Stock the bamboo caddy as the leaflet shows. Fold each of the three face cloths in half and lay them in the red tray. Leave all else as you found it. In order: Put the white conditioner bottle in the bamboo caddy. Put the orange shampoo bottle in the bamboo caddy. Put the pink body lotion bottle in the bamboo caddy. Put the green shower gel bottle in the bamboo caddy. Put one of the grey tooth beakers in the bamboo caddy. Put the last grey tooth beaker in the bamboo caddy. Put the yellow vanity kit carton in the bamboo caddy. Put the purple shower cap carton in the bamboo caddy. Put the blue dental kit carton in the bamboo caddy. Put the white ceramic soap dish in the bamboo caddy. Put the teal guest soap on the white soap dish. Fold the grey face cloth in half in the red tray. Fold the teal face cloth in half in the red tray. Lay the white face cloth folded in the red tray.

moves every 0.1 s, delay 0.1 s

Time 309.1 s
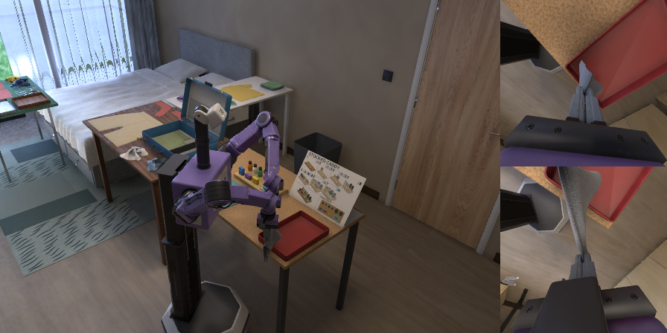C531 R522803598500600500599500486004e472703547 L528803637500600500599500485006e523703708

hold
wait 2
Re501506494
R500500500500500500500e504517483
Re505528474
Re506536470
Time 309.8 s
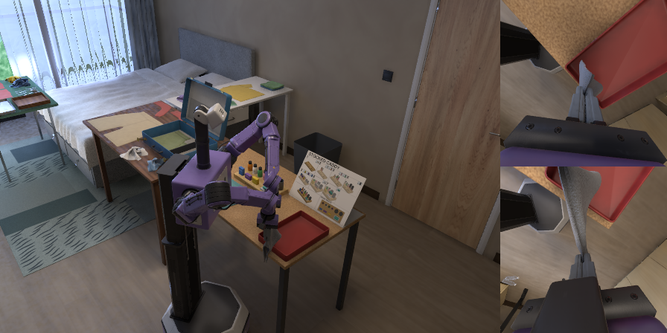C531 R522803598500600500599500486004e473705545 L528803638500600500599500485006e523703708

Re506540471
R500500500e506541473
R500500502e506536480 L501500502
R501500506500503500500e507523491 L504500506500502500500
R502500511499505500500e510509503 L508500511500504500500
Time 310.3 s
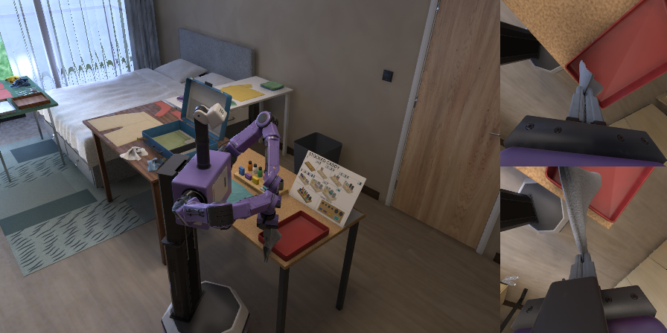C531 R522803598500600500599500486004e475720534 L528803637500600500599500485006e523703708

R503500519499508500500 L513499517500507500500
R504500526499510500500 L518499523500510500500
R505500533500513500500 L523499529500512500500
R506499538500515500500 L526499533500515500500
R507499541500517500500e522489535 L528499534500516499500
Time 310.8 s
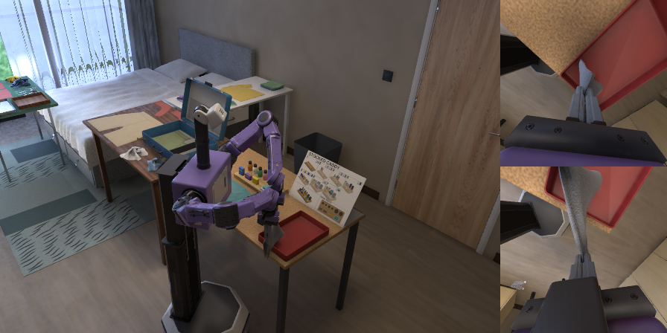C531 R523803606500600499597500476004e481721539 L533803644500600500597500476006e524706716

R507499543500517500500e522491536 L528499535500517499500
R507499543501517500500e520493537 L528500535501516499500e499519536
R507499544501517500500e518493539 L528500534501516500500
R507500544501517499500e516493541 L527500533501516500500
R508500544500517499500e515494543 L527499533501517500500
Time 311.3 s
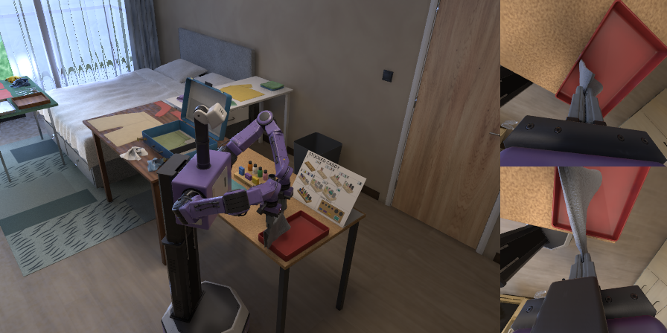C531 R526803623500600500589500455004e490717554 L545803658500600500589500454006e523713732

R508499545500517500500e514496543 L526499532500517500500
R508499546500517500500e512498544 L527499532500516500500
R508499546500517500500e510499545 L526499531500516500500
R508502545500516500500e509502544 L525502530501516499500
R508509541500515500500e509507540 L522509527501515499500
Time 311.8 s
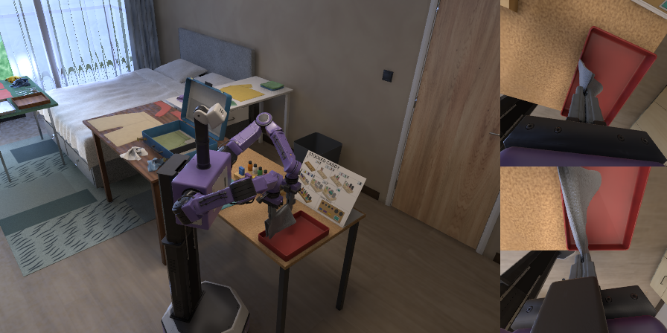C531 R530803641500600499576500435004e495716572 L555803671499600500576500435006e521721743

R506517533501512500500e511514531 L518517522501512499500
R504524520501508499500e510517520 L511524513500507500500
R502526509e508515510 L506526506
R501524502e506513505 L502523501
R500517500 L500517500
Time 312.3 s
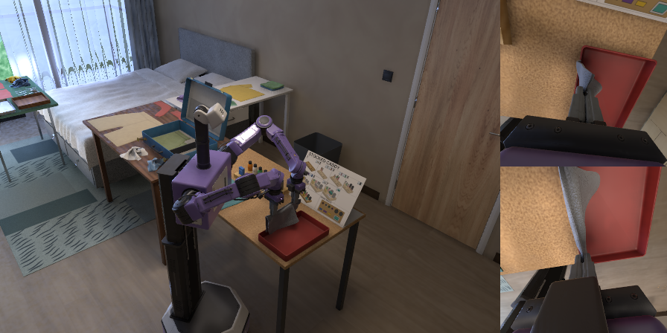C531 R532809653500600500566500425004e499720584 L562809679500600500565500424006e521727747

R499511500
hold
L500501500
hold
hold
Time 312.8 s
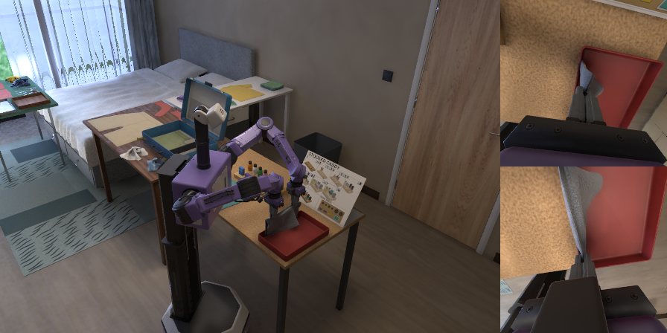C531 R532814654500600500565500424004e500723585 L562814679500600500565500424006e522728747

hold
hold
hold
hold
hold
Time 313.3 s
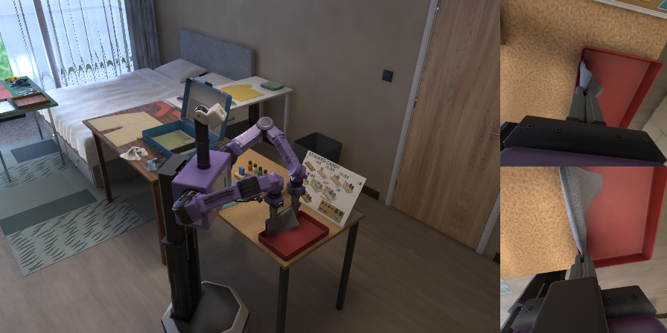C531 R532814654500600500565500424004e501723585 L562814679500600500565500424006e522728746

hold
hold
hold
R501499497500501501500 L501500498
R503498495 L503499496
R506497492 L506498492501501499500
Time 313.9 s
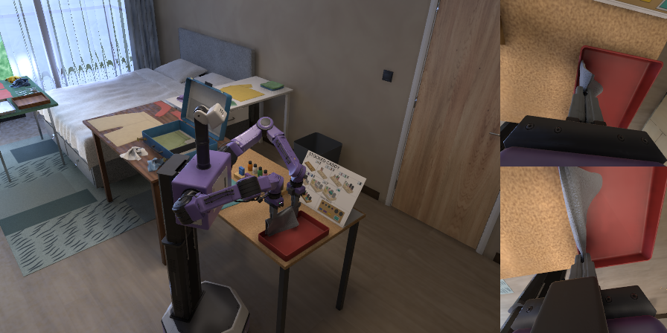C531 R533814653500600500565500424004e500723585 L562814679500600500565500424006e522728746

R509497489 L509497490
R511497486 L512497486
R513496484 L513497484500500500500
R514496483 L514496483
R515496482 L515496483
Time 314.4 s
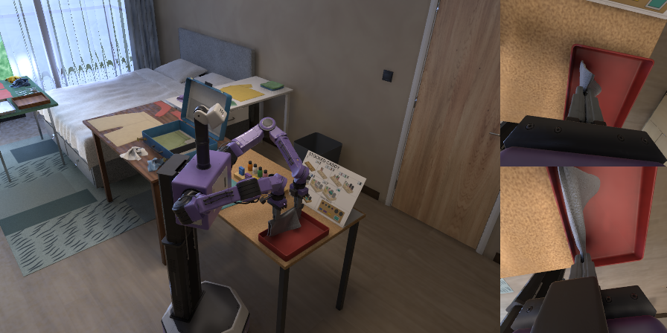C531 R537812648500600500565500424004e500723582 L566813674500600501565500424006e525727741

R515497482 L515496483
R514498482 L515497482
R514499482e501504489 L515498482
R515499482e501505488 L515499482
R515499482e501506489 L515500482
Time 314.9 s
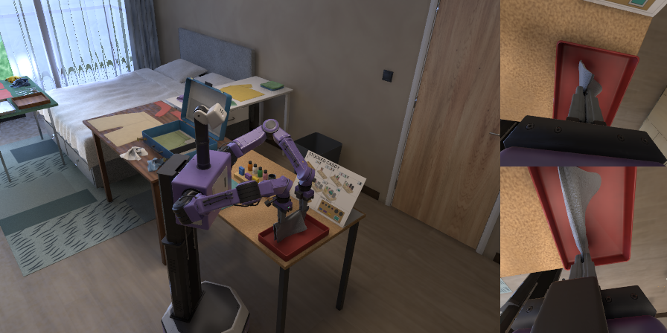C531 R543812641500600500565500424004e500723577 L573812667500600500565500424006e530725733

R515499482e501505491 L516500482
R515500481e501505491 L516500482
R515500482e501505492 L515499482
R515500482e501505492 L515500483
R515500482e501505493 L515499483
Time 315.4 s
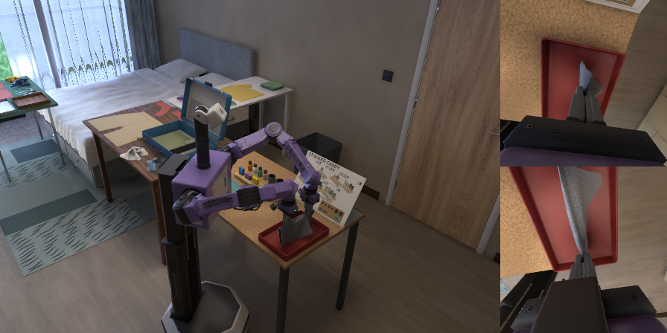C531 R549811634499600500565501424004e501726573 L579812660500600501565500424006e534726724

R515500482e500504493 L515500482
R515500482e500505493 L515500482
R515500481e501506493 L515501482
R514502483 L514502483
R509507488 L510507489
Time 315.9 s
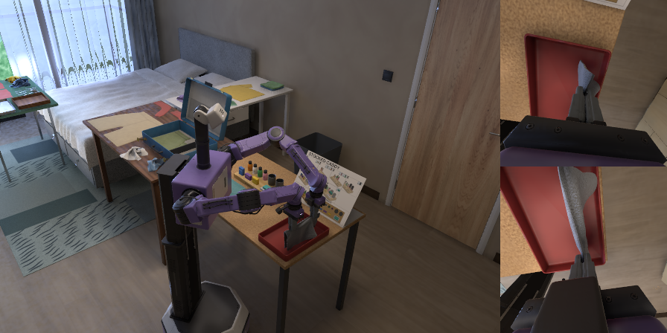C531 R555812627499600500565501424004e501728570 L585812652500600500565500424006e537728716

R503513495 L504513496
R497516503 L498516504
R492516510 L493516510
R488514513 L489514514
R487513515 L487512515
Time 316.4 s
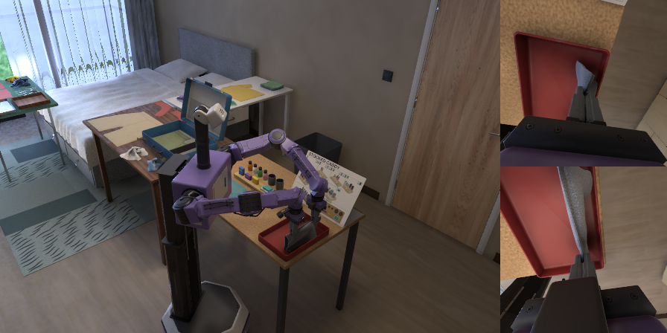C531 R556817626500600500565500424004e502730570 L585817652500600500565500424006e538731713

R486512515 L487511515
R487512514 L487512515e498505517
R487513514 L488513514e498505516
R487514514e503506507 L488515514
R487515514e504508508 L488515514
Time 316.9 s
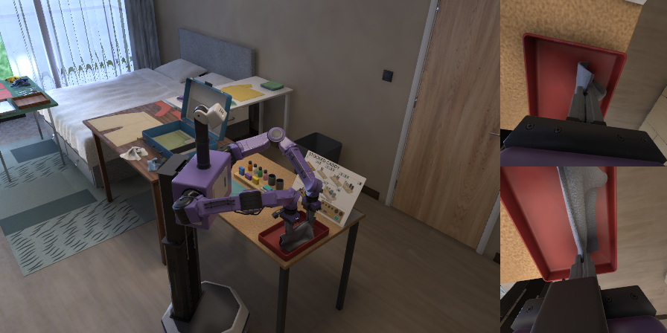C531 R550822632500600500565500424004e503731573 L580822658500600500565500424006e537731720

R487515513 L488515514
R488515513 L488515514
R488515513 L489515514
R488515513 L489515514
R488515513 L489515514
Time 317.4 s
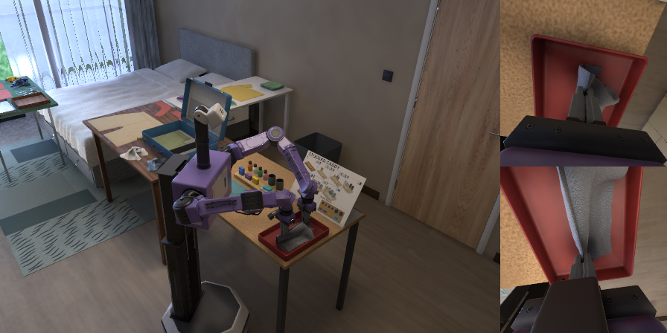C531 R545828638500600500565500424004e504733576 L575828664500600500565500424006e536733725

R488515513 L488515514
R488515513 L488515514
R488515513 L488515513
R488515513 L489515514
R487515514 L488514514
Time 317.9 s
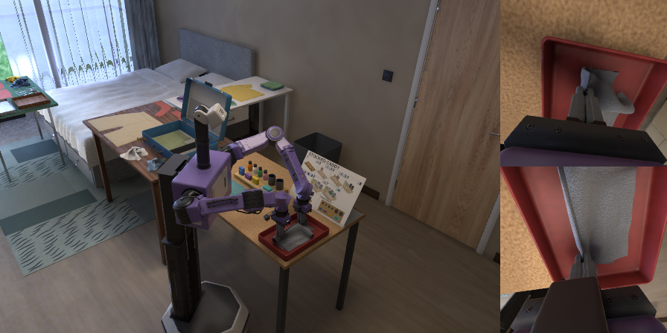C531 R541834643500600500565500424004e505735581 L571835669500600500565500424006e535734730

R487514514e502508511 L488513514
R488512513 L488512514
R489509512 L490509512
R491506509 L492507510
R493505507 L494505507
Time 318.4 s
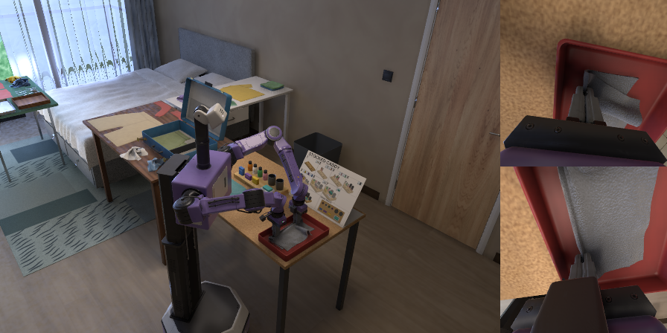C531 R536839649500600500565500424004e505738585 L566840675500600500565500424006e533736734

L496503505
hold
hold
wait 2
R499500500499500500520 L500500500500500500518
hold
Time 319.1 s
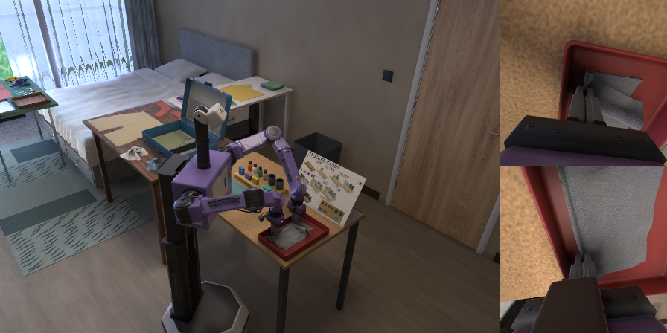C531 R535840650500600500565500424004e506739587 L565841676500600500565500424006e532736736

hold
hold
hold
hold
hold
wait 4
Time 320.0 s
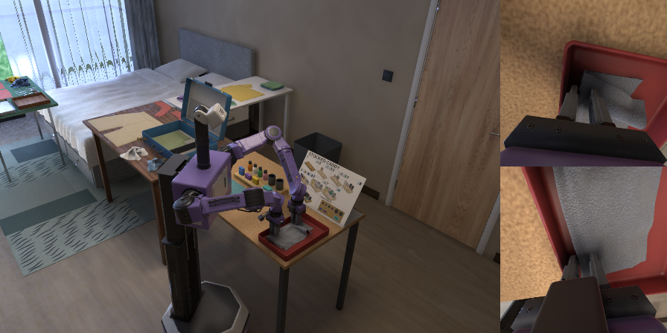C531 R535841650500600499565500424024e506738588 L565841676500600500565500424024e532736735

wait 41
R499497501501500500500 L499497501
R499495503 L498495502
R498491504 L497491504
R497488505 L497487504
R497483504 L497483504e493495510
R497480503 L498479502e493494509
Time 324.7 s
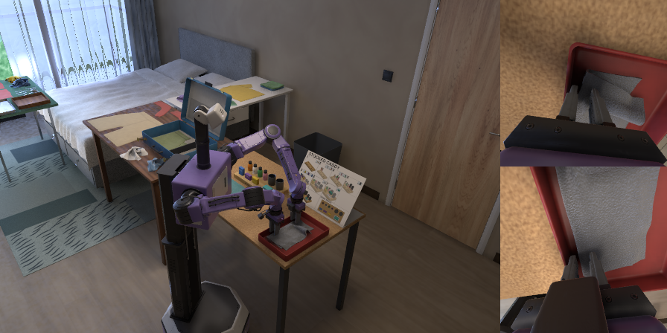C531 R534838651500600500565500424024e505737587 L564838677500600500565500424024e531735737

R499477501 L499477501e493493508
R499477500 L499477500e493492507
R500478499 L499478500
R500481499 L499481500
R500484500 L500485500
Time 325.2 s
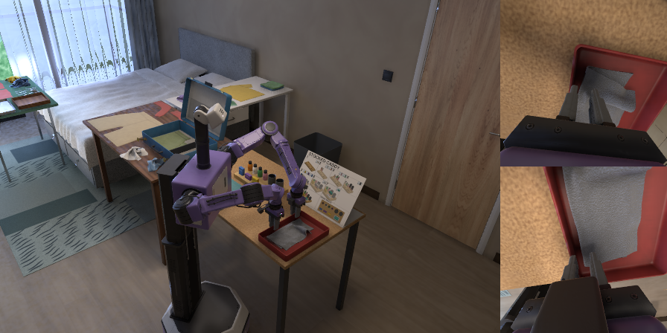C531 R534829652500600500565500424024e504732586 L564829678500600500565500424024e528732741

R500489500 L500489500
R500493500 L500493500
hold
hold
hold
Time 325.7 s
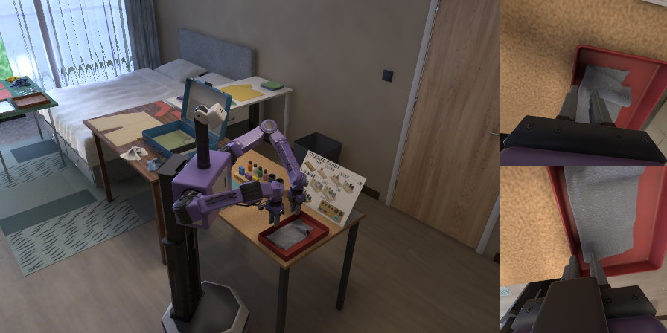C531 R534825652500600500565500424024e503729585 L564825678500600500565500424024e527730742

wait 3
R498499499e501502496 L500501495
R496498497 L499501490
R494497495 L499502483
R492496493 L498502476500500500503
R491495492 L498503470
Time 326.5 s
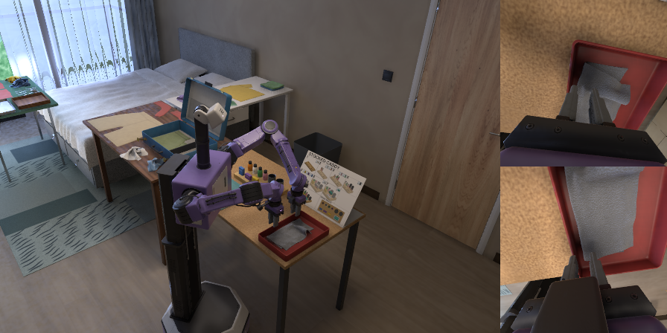C531 R533824651500600500565500424024e503729584 L564825674500600500565500424026e528729739

R489494491 L497504465e514500471
R488493490 L497505462
R487493489 L497505460
R487492489 L497505460
R487493489 L497506461500500500503
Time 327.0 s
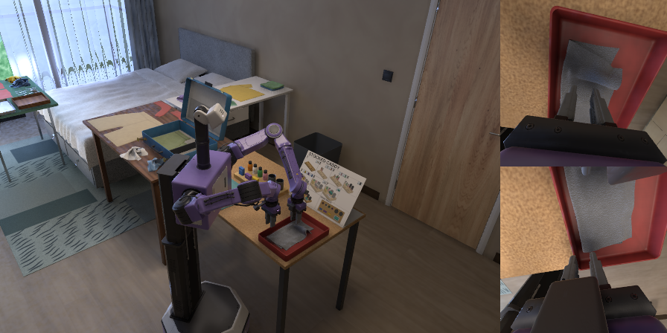C531 R528822647500600500565500424024e501725580 L562827660500600500565500424027e534729727

R487492489 L498513465
R487493489 L499520470499500500500
R488493490 L500525480e509517480
R490494491500500500500 L501526489e507517488
R492495494 L501523496e506517492
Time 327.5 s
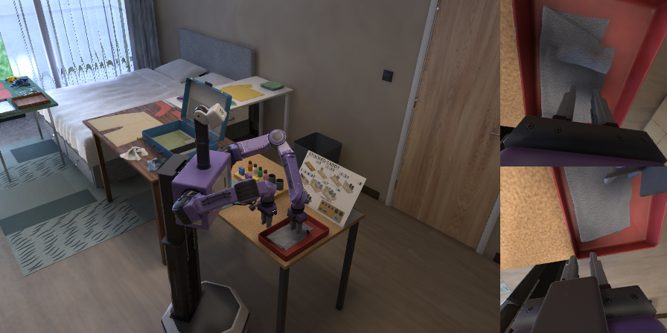C531 R523819643500600500565500424024e499720576 L562834648500600500565500424030e538732714

R494497495 L502518499
R496498497 L500511500
hold
L500502500
hold
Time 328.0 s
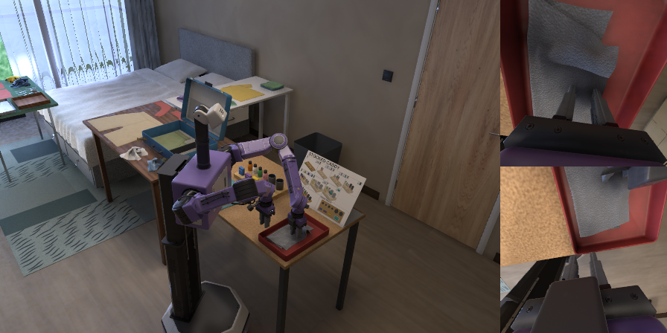C531 R521818641500600500565500424024e497718574 L562840647500600500565500424030e540736712

L500500500
hold
L501500500
L502500502
L504500504
L506500506
L509499508
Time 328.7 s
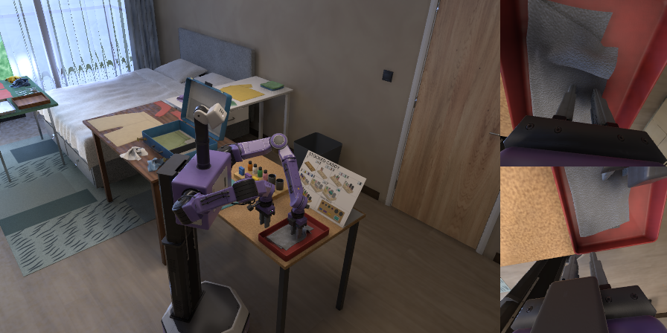C531 R521818641500600500565500424024e497718574 L563840648500600500565500424030e540736712

L511500510
L512500511
L512500512
L513500512
L513500512
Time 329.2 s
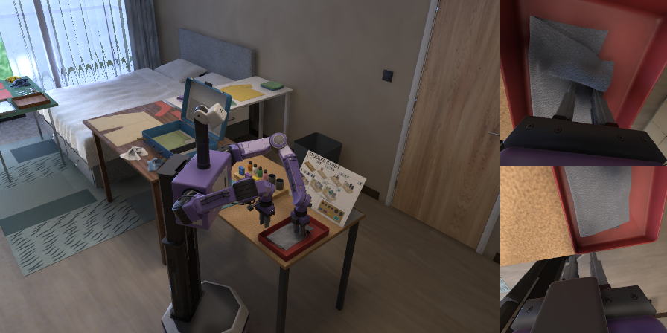C531 R521818641500600500565500424024e497718574 L567840651500600500565500424030e539737715

L513500512
L513500512
L513500512
L513500512
L513500512
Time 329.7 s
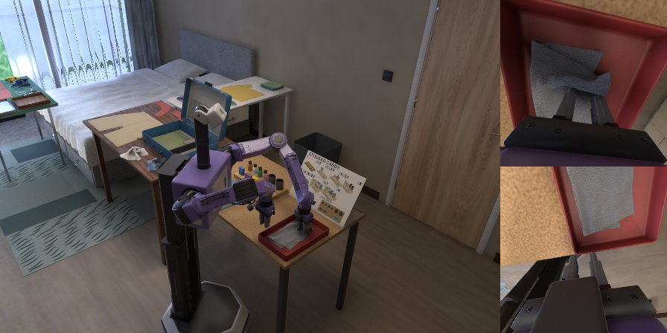C531 R521818641500600500565500424024e497718574 L572840656500600500565500424030e539738717

L513500512
L513500512
L513500512e500506506
L513500512e500506506
L513500512e500507506
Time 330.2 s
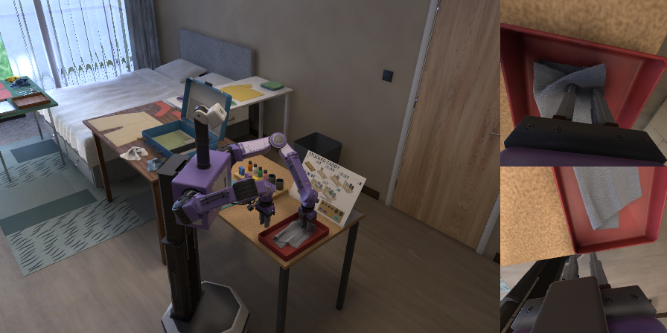C531 R521818641500600500565500424024e497718574 L578840661500600500565500424030e539739720

L513500511
L511500510
L510500508
L508500507
hold
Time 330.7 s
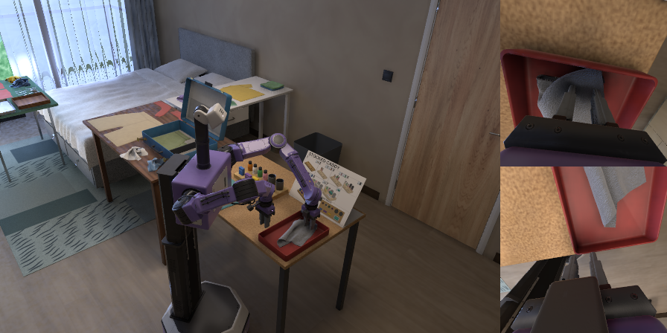C531 R521818641500600500565500424024e497718574 L583840665500600500565500424030e539741722

L503500502501500500500
L501500501
hold
hold
hold
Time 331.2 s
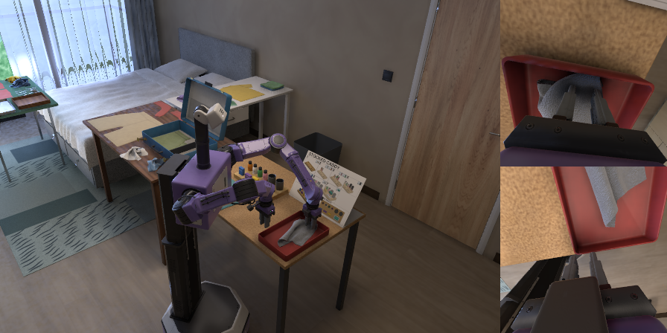C531 R521818641500600500565500424024e497718574 L584840667500600501565501424030e539741722

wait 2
L499497499
L499494499
L498489499
L498485499499500500503
L496481497499500500503
L495478496499500500504
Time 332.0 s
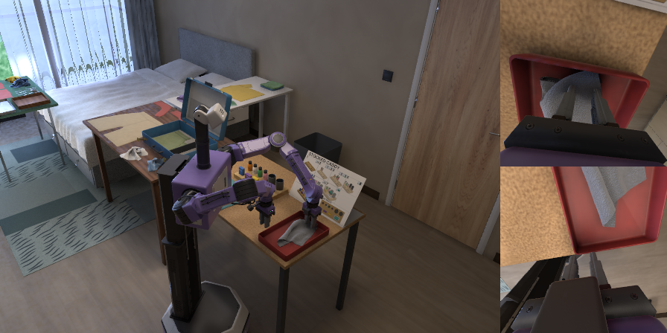C531 R521818641500600500565500424024e497718574 L584836666500600500565500424033e538740723

L494476495
L493476495500500500503
L493479494
L494482495
L495486496
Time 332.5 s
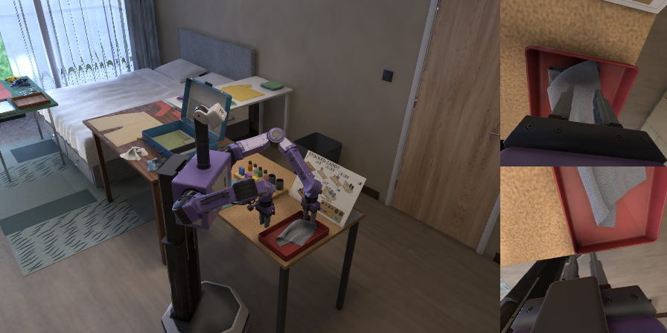C531 R521818641500600500565500424024e497718574 L581827664500600500565500424039e536734724

L496489496e499497501
L497493497
hold
L499499500
hold
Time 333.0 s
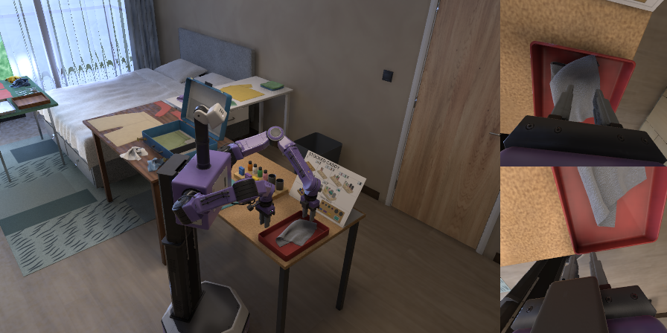C531 R521818641500600500565500424024e497718574 L580824663500600500565500424039e536732725

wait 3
R504501500500499500500 L501499501
R510502499500498500503 L502498502
R518504498500496500500e506512498 L504497503
R525505498500494500500e507516497 L505496504
R533506497500493500500e509520498 L507494505
R538507497500492500504e509521501 L507493506
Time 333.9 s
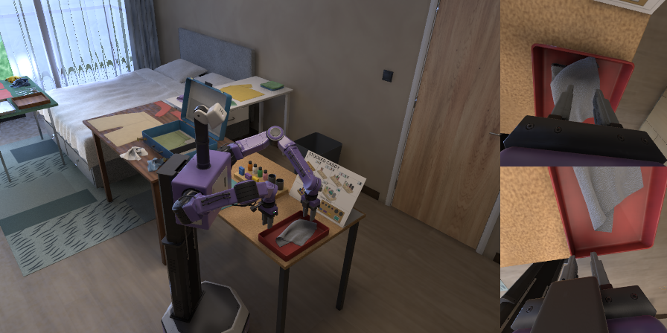C531 R526819641500600500568500426027e499721573 L581823664500600500565500424039e536732725

R542508496500491500500e510523503 L508492507
R543508496500490500503e510525505 L508492508
R544508496500490499500e509525506 L509492508
R543508497500490499500e509525510 L509492507
R543508497500491499500e508525511 L509492507
